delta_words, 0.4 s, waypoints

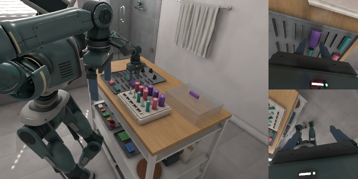R -89 283 463, 0 100 0, -18 0 -98, 110. L 27 598 1105, 0 100 1, -87 0 -49, 45. Base. Camera 662, 2 53 85, 100 -5 0

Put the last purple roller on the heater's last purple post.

R right 0 L left 2 down 31 near 5 tipaway 0 close 5 B500500500
